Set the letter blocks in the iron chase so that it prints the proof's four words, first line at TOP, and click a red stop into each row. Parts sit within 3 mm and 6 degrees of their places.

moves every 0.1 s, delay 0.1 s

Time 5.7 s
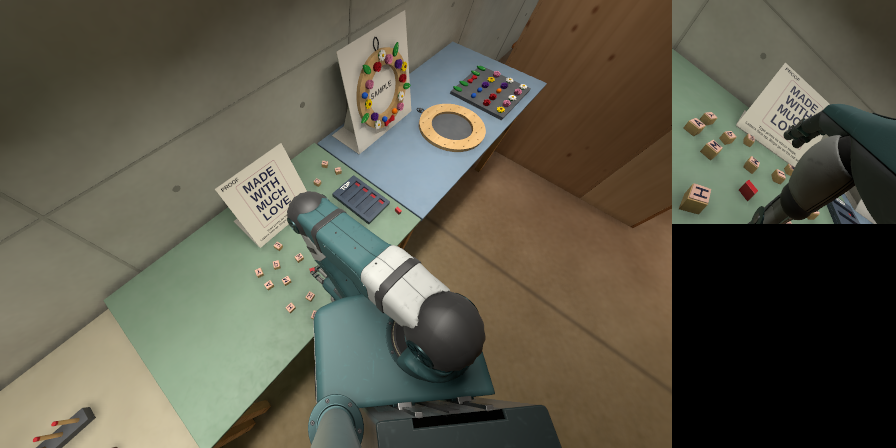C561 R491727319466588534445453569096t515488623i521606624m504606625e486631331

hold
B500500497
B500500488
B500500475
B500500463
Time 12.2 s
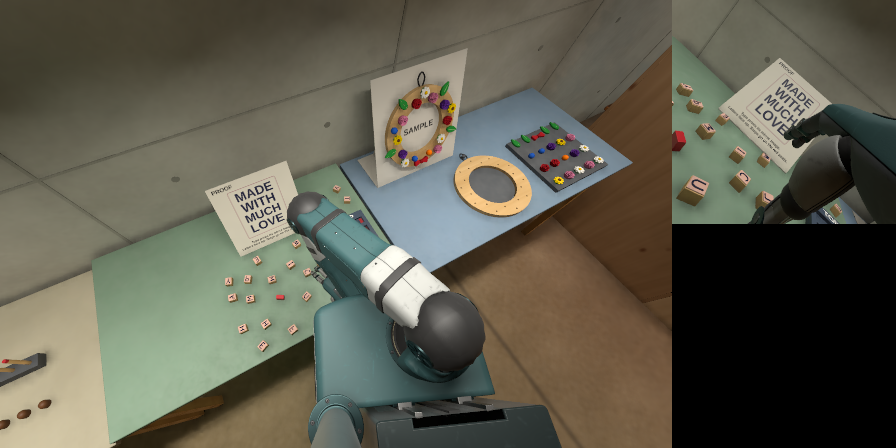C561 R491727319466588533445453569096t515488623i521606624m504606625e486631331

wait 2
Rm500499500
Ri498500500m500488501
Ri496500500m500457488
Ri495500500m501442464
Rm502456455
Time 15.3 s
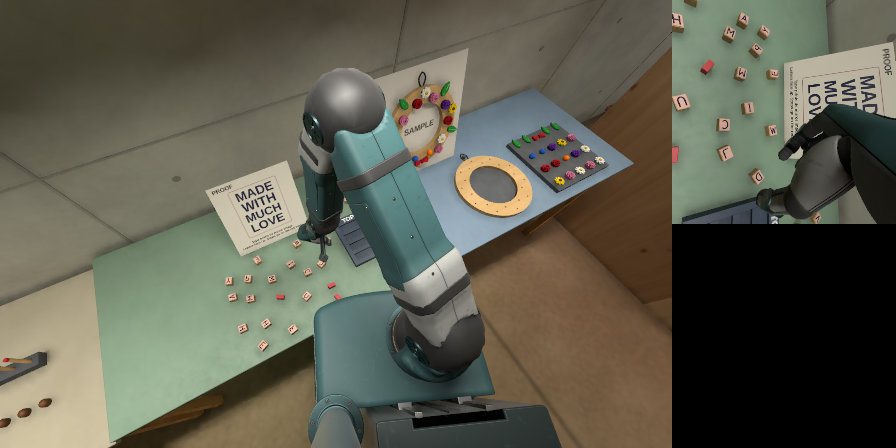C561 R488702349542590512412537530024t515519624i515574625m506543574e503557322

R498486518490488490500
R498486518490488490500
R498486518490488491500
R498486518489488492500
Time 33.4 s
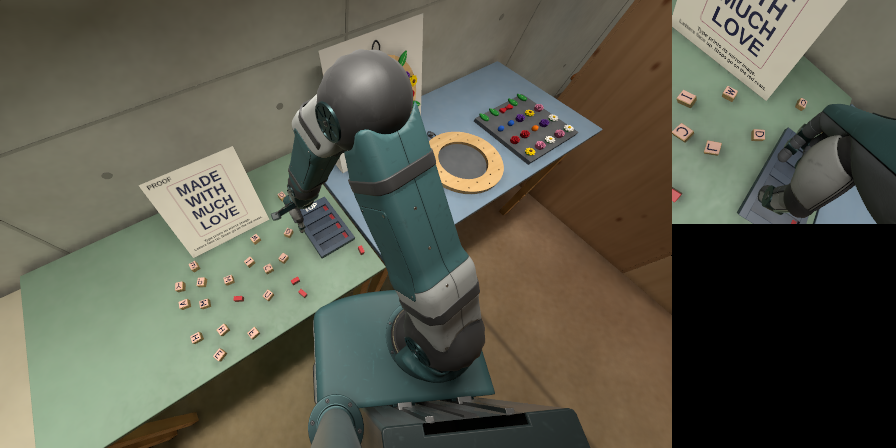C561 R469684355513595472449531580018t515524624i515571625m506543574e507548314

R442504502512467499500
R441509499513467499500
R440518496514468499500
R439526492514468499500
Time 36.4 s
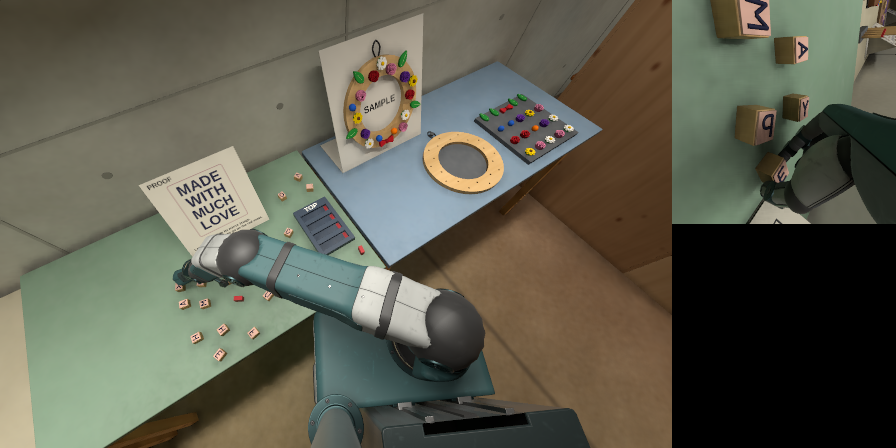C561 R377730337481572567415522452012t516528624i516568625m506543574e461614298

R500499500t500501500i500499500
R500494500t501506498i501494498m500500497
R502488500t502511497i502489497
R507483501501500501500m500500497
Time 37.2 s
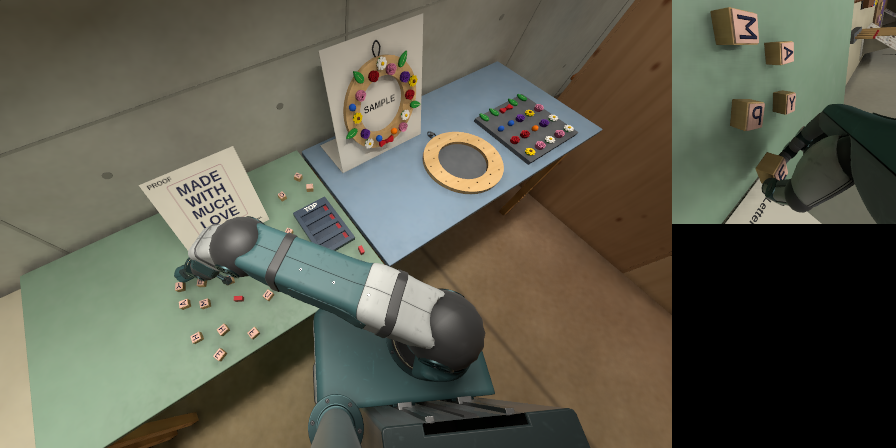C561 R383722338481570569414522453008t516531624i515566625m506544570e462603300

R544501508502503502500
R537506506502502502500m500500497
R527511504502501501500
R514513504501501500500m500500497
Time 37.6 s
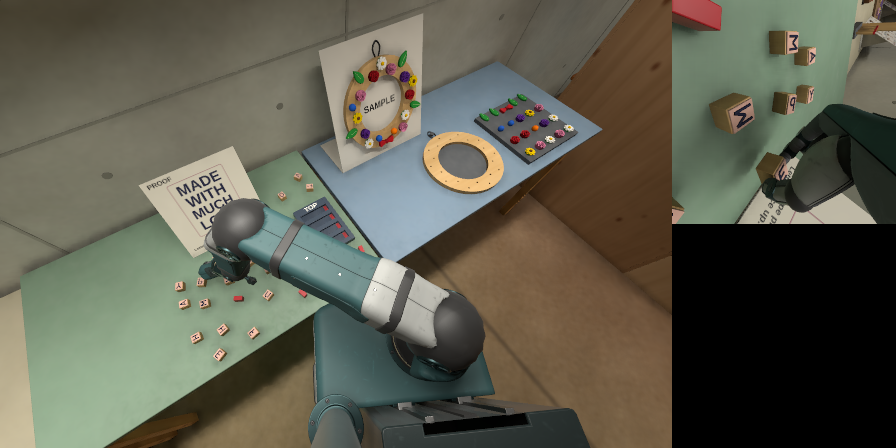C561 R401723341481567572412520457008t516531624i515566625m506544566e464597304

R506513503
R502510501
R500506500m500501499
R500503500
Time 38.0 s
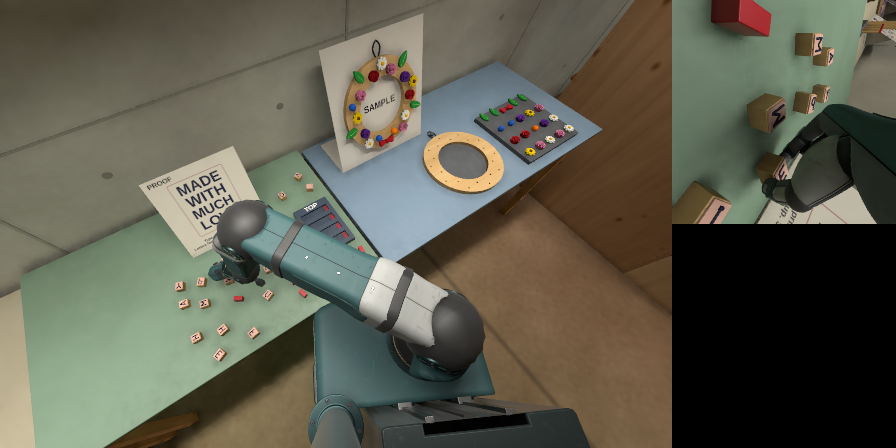C561 R405728342482567572412521458008t516531624i515566625m506544564e465601305

hold
hold
R501499500t500508498i501492498
R502498501t500503499i501497499
Rt500499500i500501500
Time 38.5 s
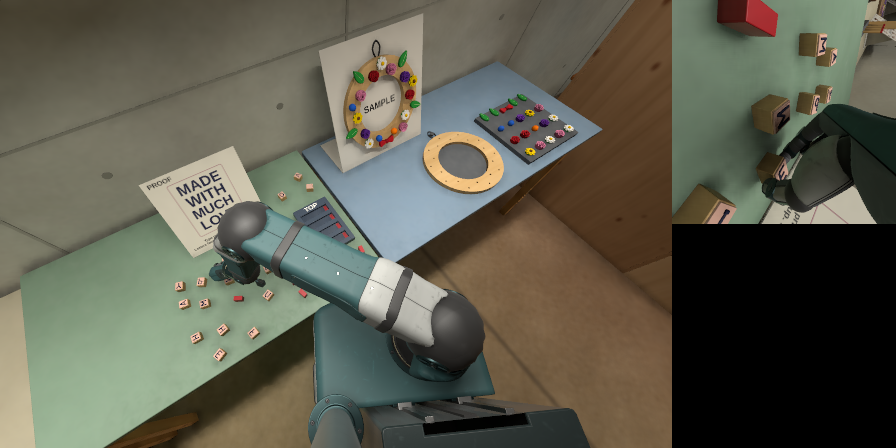C561 R405729342482567572412521458009t515531624i515566625m506545563e465602305

Rt500497500i500503500
Rt500495500i499504500
Ri500504500
Rt500495500i500501500m500499502
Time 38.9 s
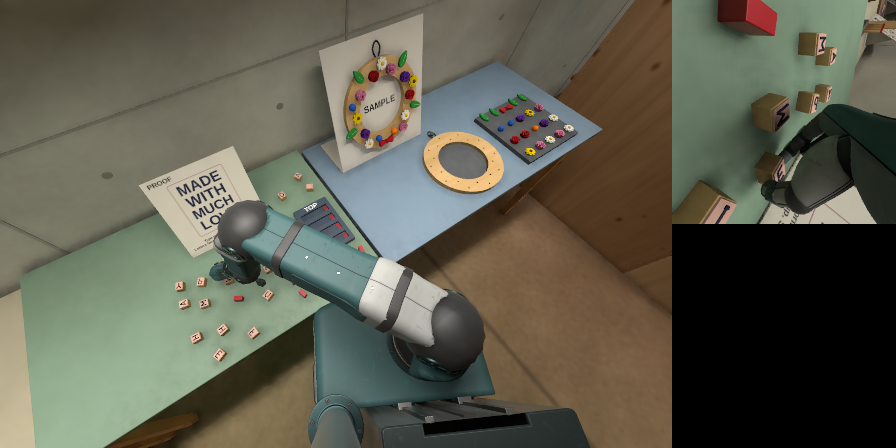C561 R405729342482566572411521458014t515528624i515569625m506545563e465602305

R500498500t500496500i500501500m500499506
R500493500m500498507
R500488500499501501500t500496501i500503501m500499507
R501485501494507503500i500503501m500500505
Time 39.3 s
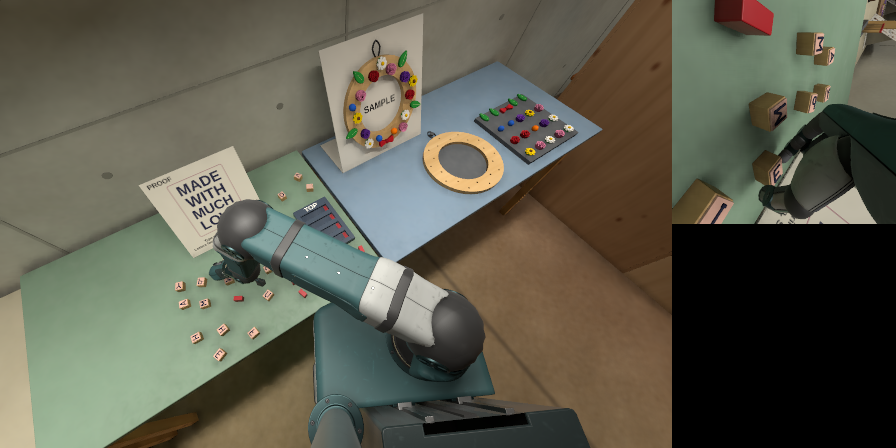C561 R405727342482566572411521458019t515523624i515571625m506543568e465600305

R500484503487513505500m500501504
R501490504479521508500t500499500
R501495505474528511500
R501497506471532513500
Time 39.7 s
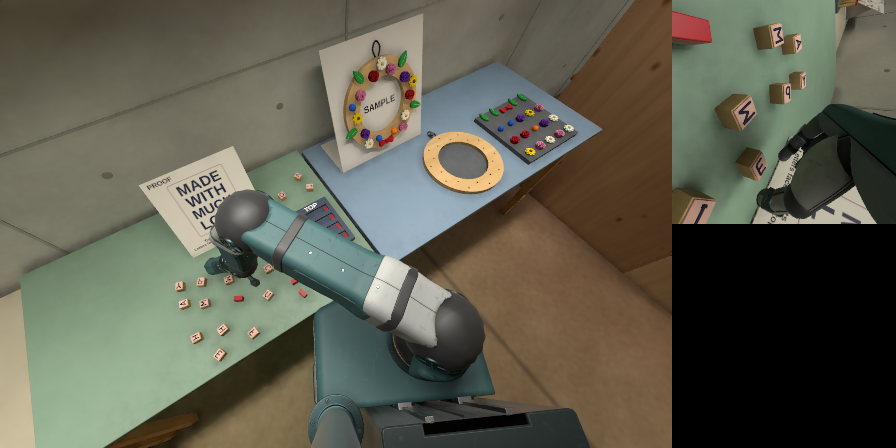C561 R405722342489578562404507474023t515520625i515574626m506543574e466594306

R502498507471533513500
R503499506471533513500
R504499506471534514500
R504499506471535514500
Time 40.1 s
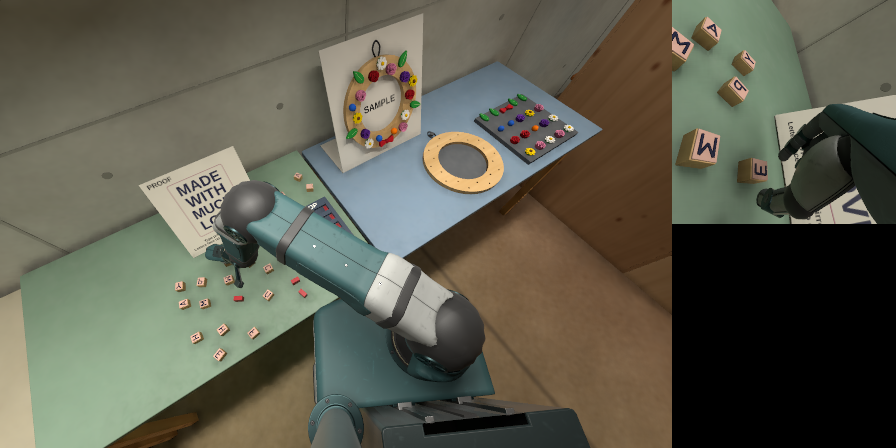C561 R406722344494596526404487524024t515520624i515574626m506543574e468593309

R505500506472534514500
R505502506474533514500
R505504505476530513500
R504503504482523510500
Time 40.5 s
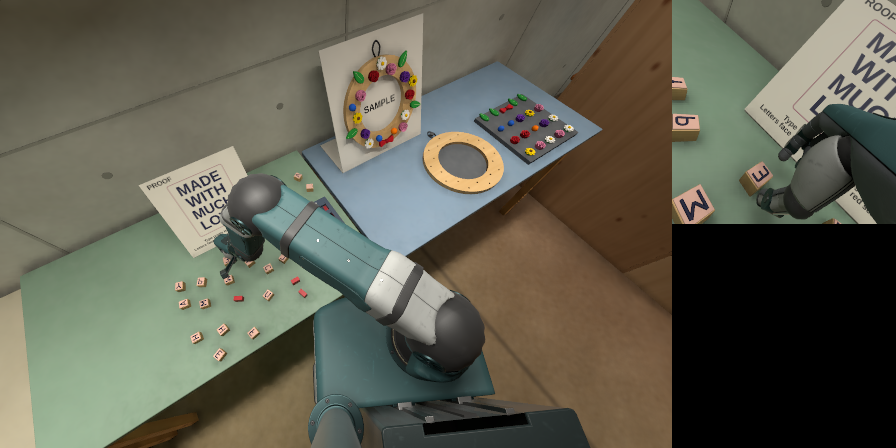C561 R407722344480598495427489568024t515520624i515574626m506543574e470593313

R503502503489514506500
R502501502495507503500
hold
hold
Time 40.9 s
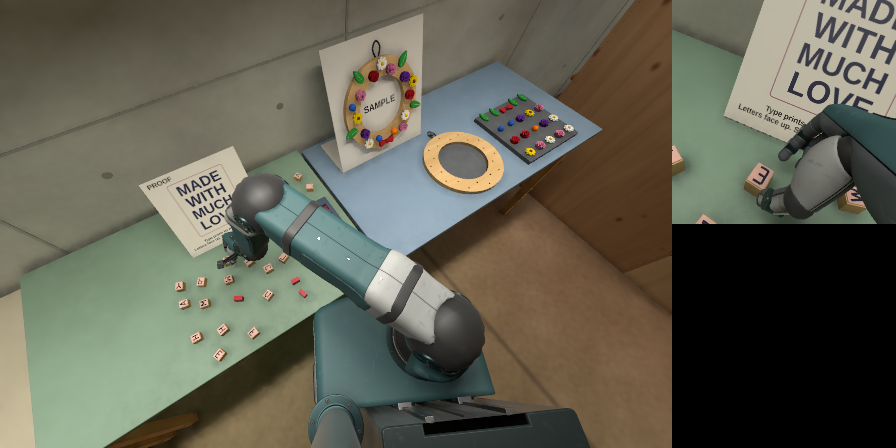C561 R408723345464591481452500588024t515520624i515574626m506543574e471595314

hold
R502501499497505505500
R503503499495510510500
R499507498497507508500
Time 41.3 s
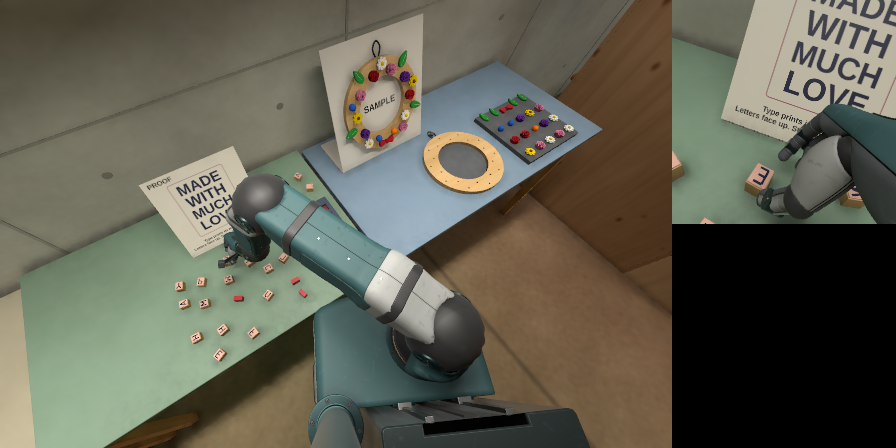C561 R408723345458589480457500590024t515520624i515574626m506543574e471595314

R494510496499501503500t500506500i500494500
R492509496
R494508497500499500500i500493500
R496505499t500505500i500493500
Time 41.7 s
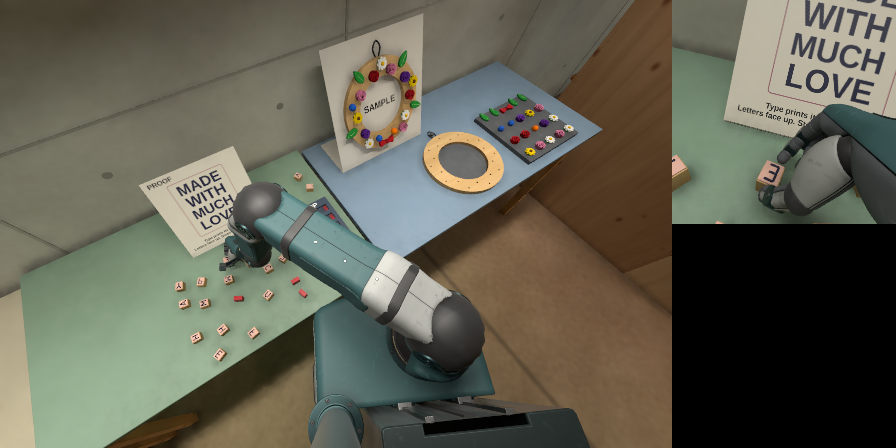C561 R406727344454586480460500591017t515524624i515569626m506543574e470600314

Rt500504500i500493500
R500501500t500501500i500497499
Rt500505499i501493498m500500499
Rt501510497i502489496m500500497
Rt501514496i502487496
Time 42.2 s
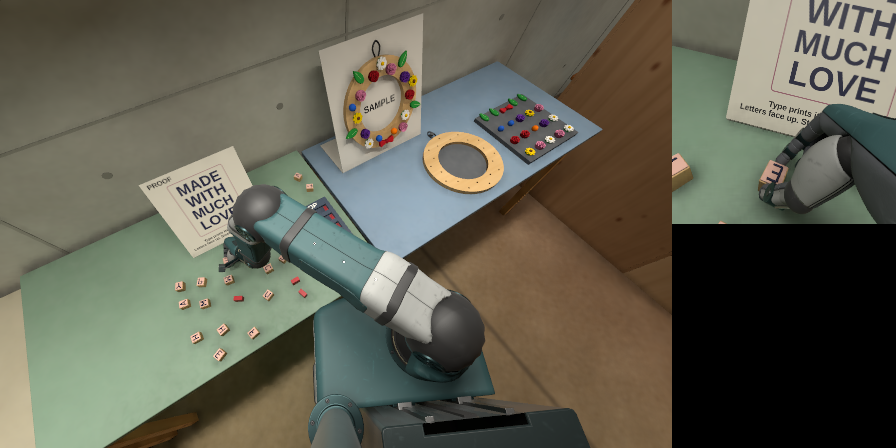C561 R405728344454586480459500591014t515525625i515565626m506543574e469602314

R500500500501499499500m500500497
R499499500504493493500t501514496i502487496m500500497
R497499500507486487500m500500497
R496500499510481484500t501514497m500500497
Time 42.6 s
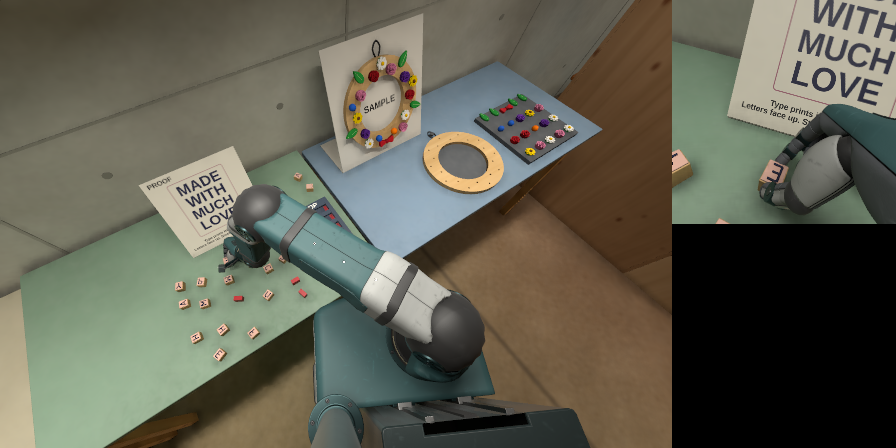C561 R405728343456587480457499590012t515526624i515564625m507544571e469601313

R497500498512478484500
R497500498513476485500m500500497
R497500498513476486500
R498500498513476488500m500500497
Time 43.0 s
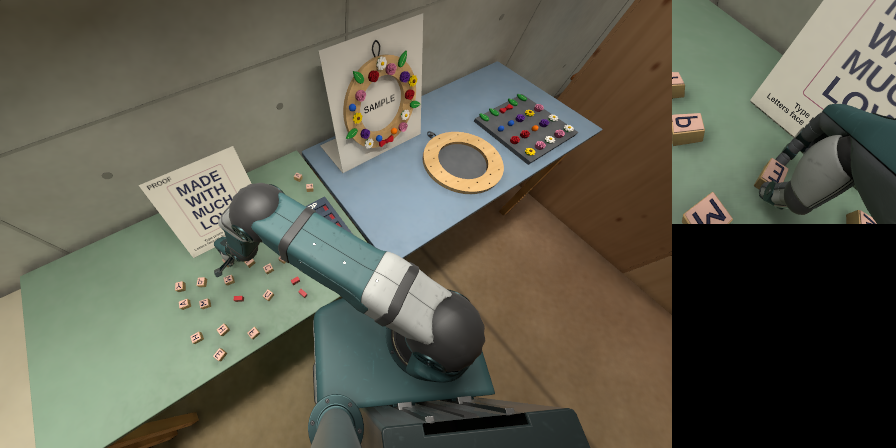C561 R405728343486598487429499571012t516526624i515564625m507544567e469599312

R498500498514476491500
R499501497515477492500
R499502497515477493500m500501499
R499502497514479494500
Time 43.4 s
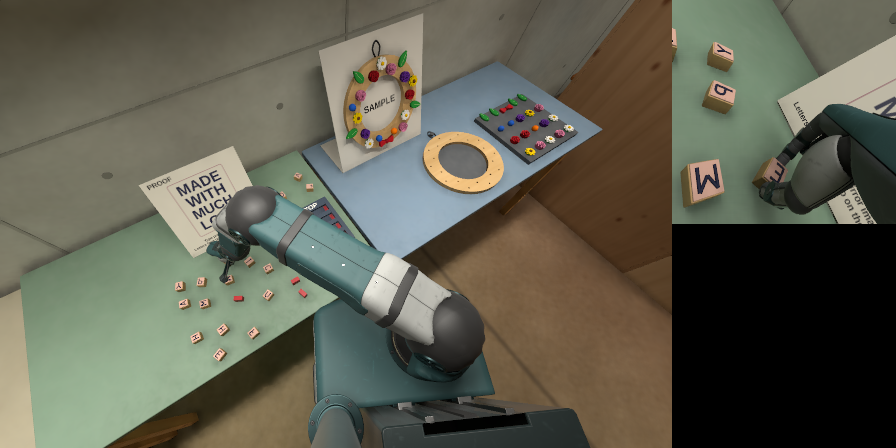C561 R404728343502600507409499541012t516526624i515564625m507544564e468599310

R500500497512483496500
R501496498507490498500
R501492500
R502487503
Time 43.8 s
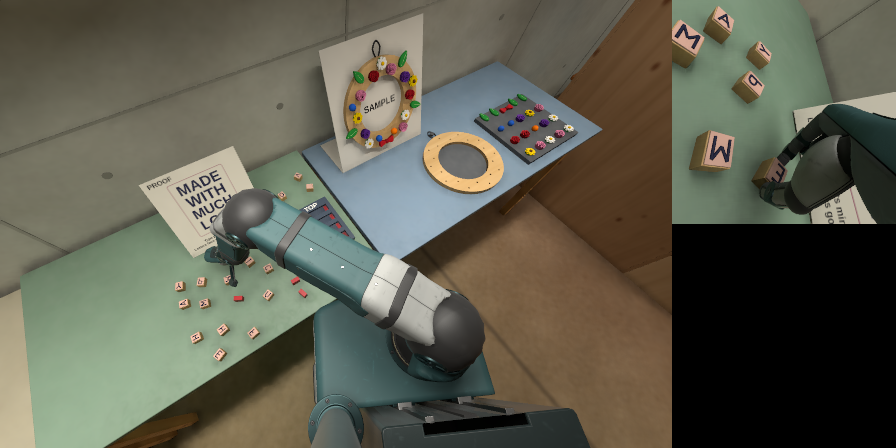C561 R405728343505597525402500517013t515526624i515564625m507545563e467598309

R505483507500502501500
R516479517499507502500
R528478529498511503500
R538486538497515503500
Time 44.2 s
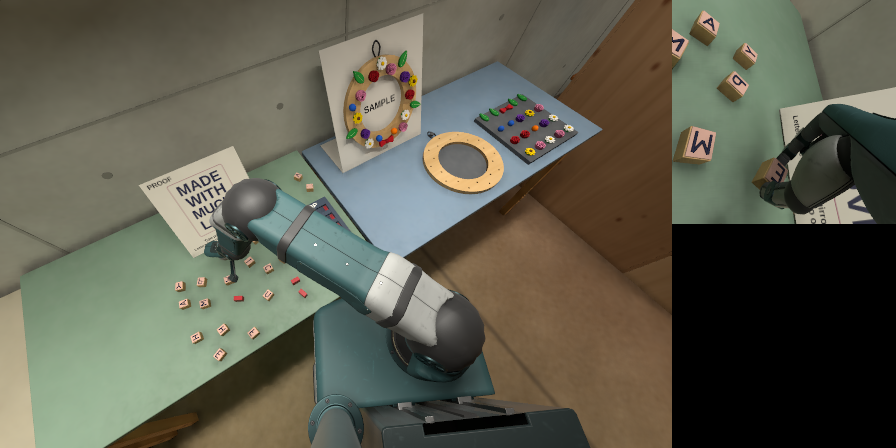C561 R408721347504597525402499521012t515527624i515564625m507545563e470591311

R545495542497517504500
R549499541497518504500
R551499539497518504500
R553500537498517504500
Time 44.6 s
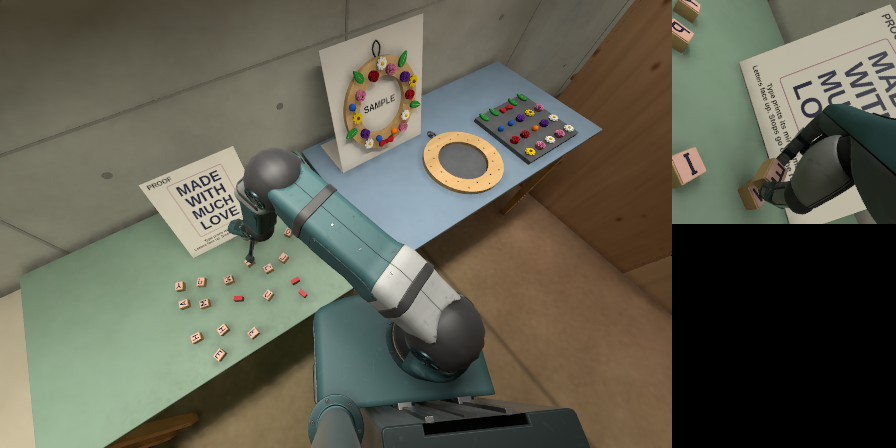C561 R423717361504598520409495541012t515527624i515564625m507545563e478586320

R555501535498517504500
R556500532498518504500
R556499528499517505500
R555500524499517505500
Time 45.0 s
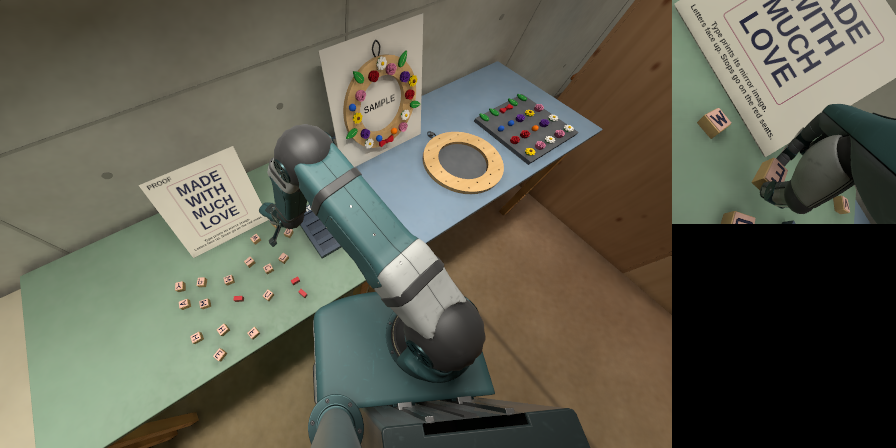C561 R448717377502599515426491567011t515527624i515564625m507545563e489584331

R551500521499516504500
R539500515499511503500
R526500509500507502500
R513500505
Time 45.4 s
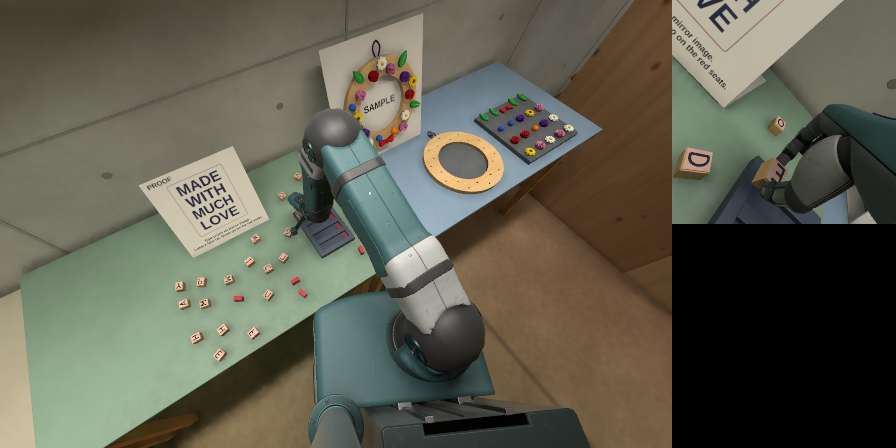C561 R468717385498599513443488582011t515528624i515563625m507545563e500583337

R505500502500501500500
hold
hold
R501505501
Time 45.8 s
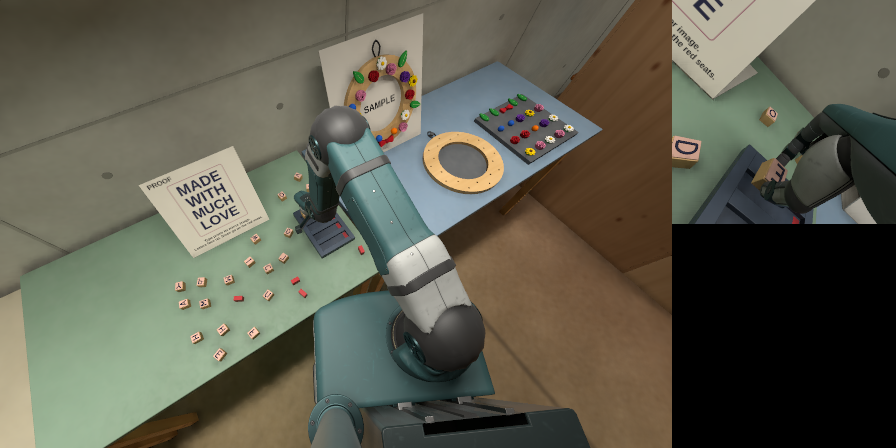C561 R472717386498599513446488583011t515528624i515563625m507545563e502583339

R502510501500501500500
R501511501
R500508500
R500506499
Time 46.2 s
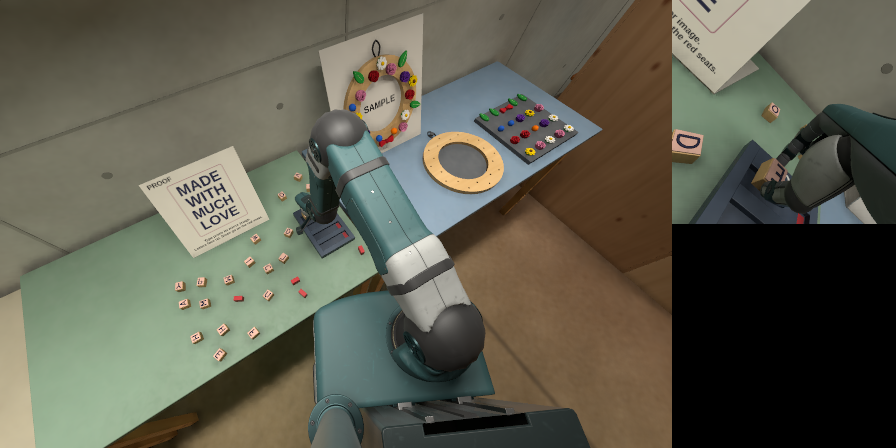C561 R472721387498599513447488584010t515528624i515563625m507545563e502586340

R500504499500500500500
R500503499
R500502499499500500500
R500501500496500498500
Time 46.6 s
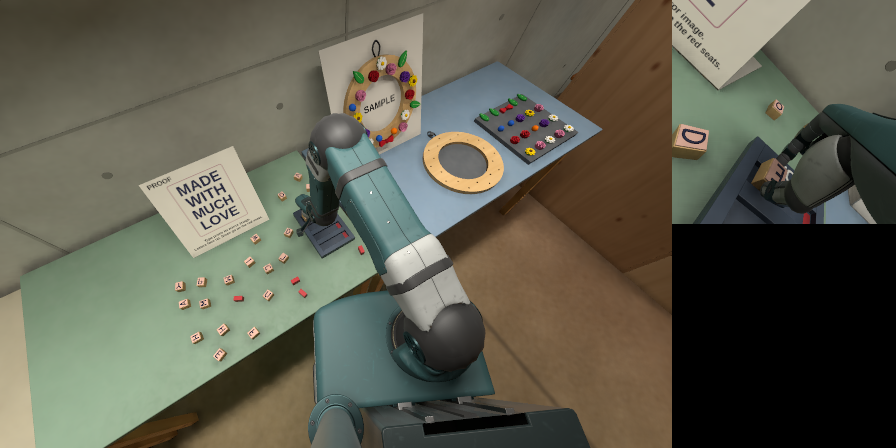C561 R472723386498599513447488584010t515528624i515563625m507545563e501588340

R499502501494500497500
R497504501493500497500
R497505501493500497500
R497505500
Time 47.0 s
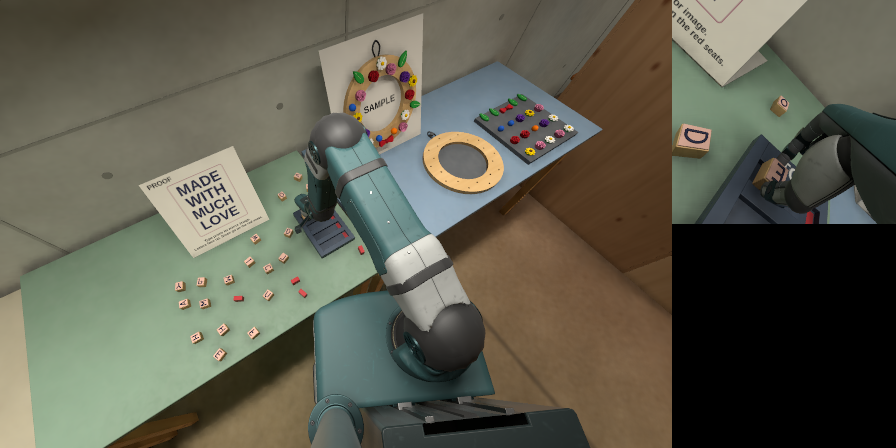C561 R471723386502600506447496584011t515528624i515563625m507545563e501587340

R498504499
R499503499
hold
hold
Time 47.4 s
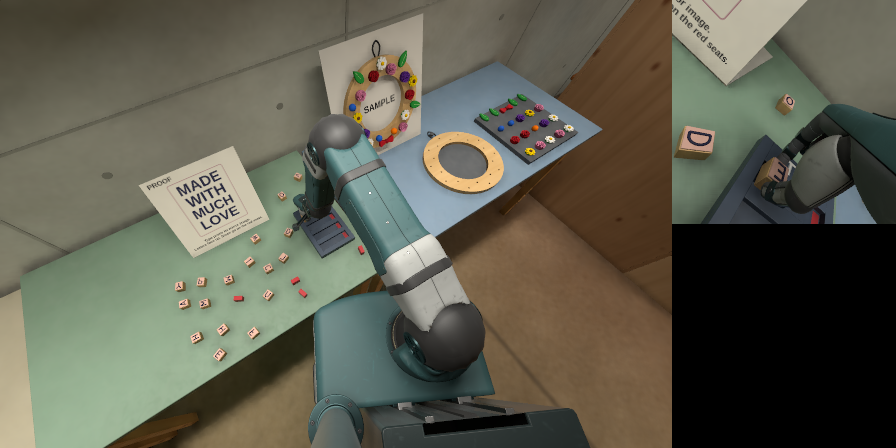C561 R471724387503600502447500585011t515528624i515564625m507545563e500588340

R500500499
R500497499t502513496i502488497
R501493499503500501500
R503488500506500503500
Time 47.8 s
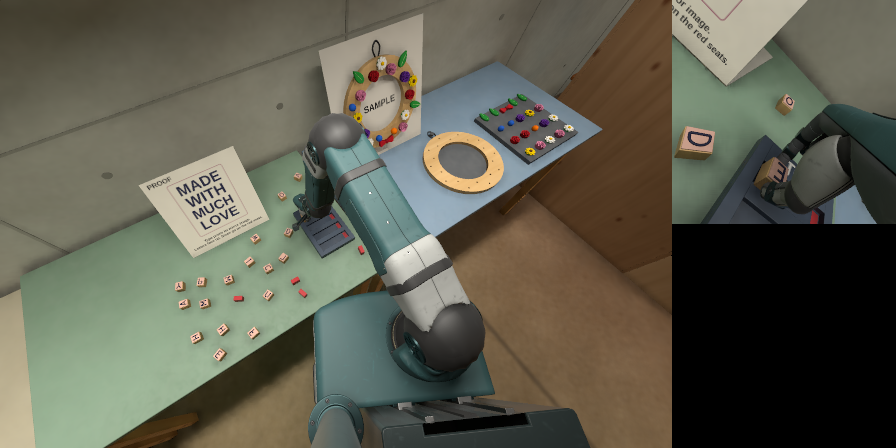C561 R471724386503600502447500585012t515527624i515564625m507545563e501587340

R504485501508500504500
R504484500507500503500
R502490500504500502500
R501497500
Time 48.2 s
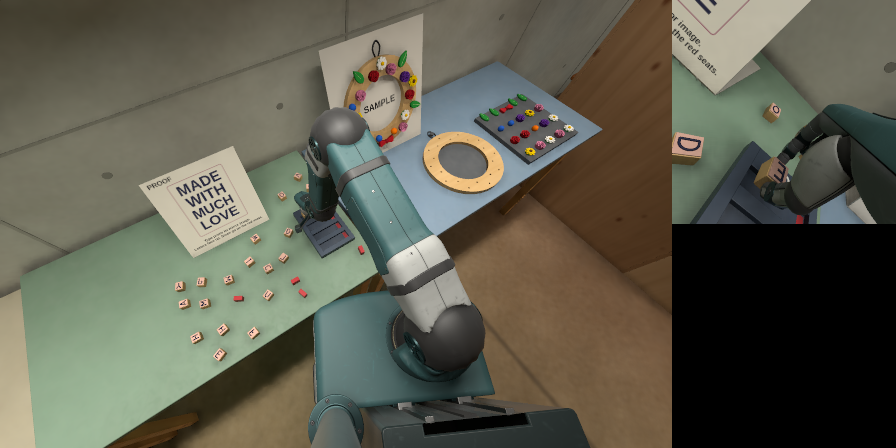C561 R472718387499599512447489584013t515527624i515565626m507545563e502583339

hold
hold
R497500509
R493500519501501501500
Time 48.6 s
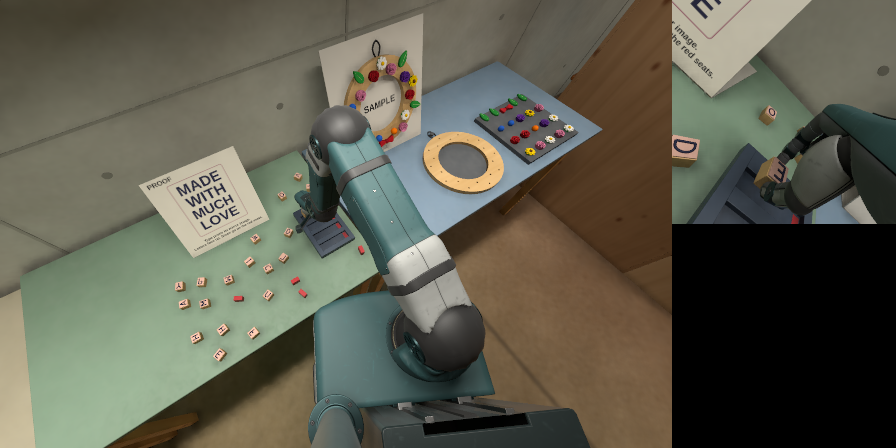C561 R472717387498599513447488584013t515527624i515565626m507545563e502583339

R487500533502501501500
R483502545502501501500
R483512546502501501500
R486521538502501501500
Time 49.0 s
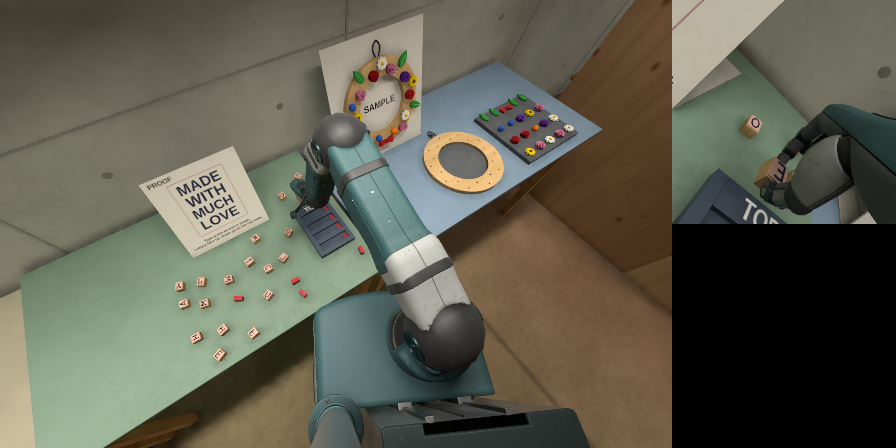C561 R466718403497599515448486584013t515527624i515565626m507545563e502588341

R492524523
R497520510
R500514502
R501508500
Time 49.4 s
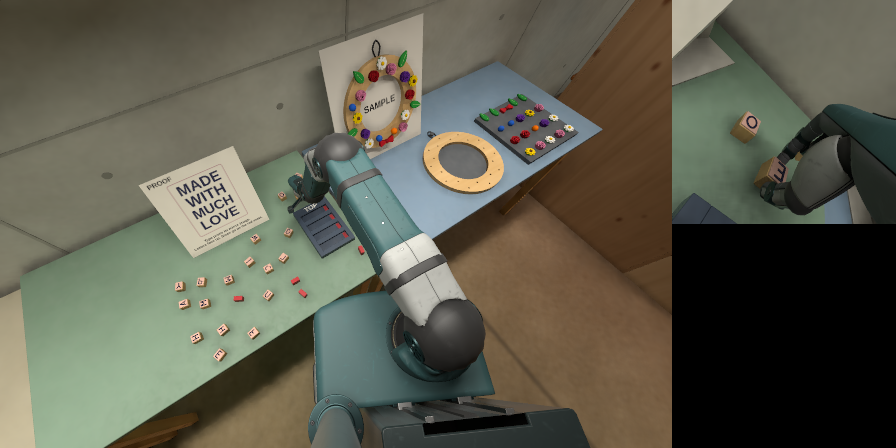C561 R463728411497599516449485585013t515527624i515565626m507545563e502601344

R500503500501500500500
hold
hold
R500499501t501507499i501493499
R499498502t500501500i500499500
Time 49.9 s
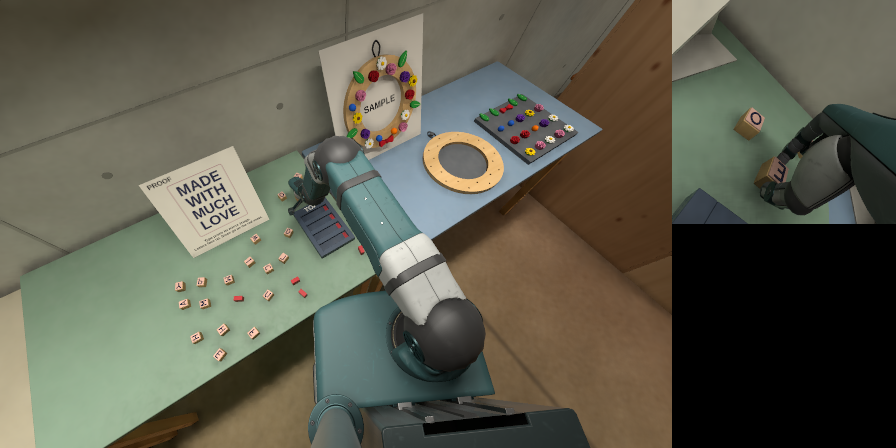C561 R463729411497599517449484584013t515527624i515565626m507545563e501604344

Rt500498500i500502500
Rt500496500i500504500
Rt500492500i500509500m500499503
Rm500500506
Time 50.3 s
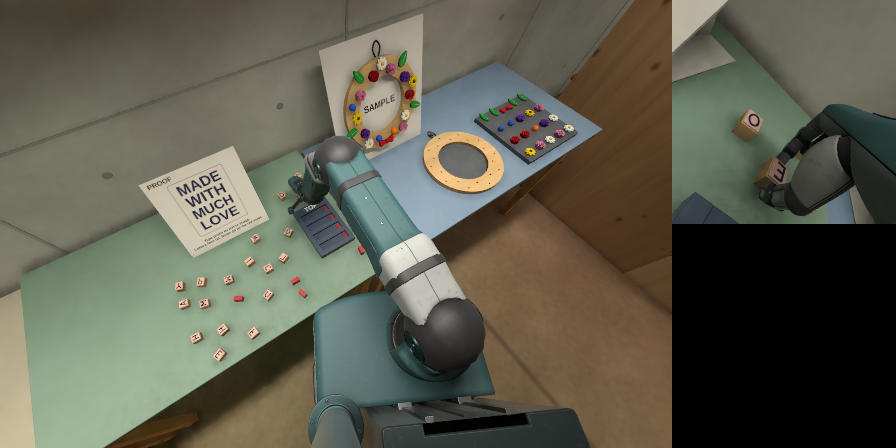C561 R462728412497599517449484584016t515524624i515568626m507545563e502603344

Rt500497500i500505499m500499507
Ri500501499m499500506
R500498500m499500505
R500491500
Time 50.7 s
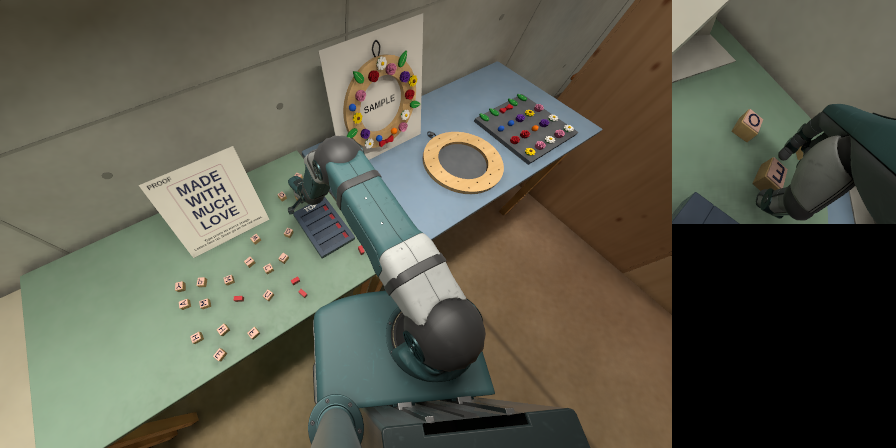C561 R462728412497599517449484584025t515519624i515575625m507544570e502603344

R500484500m500500502
R501479500498500499500
R502482500495500497500
R502490501492500496500
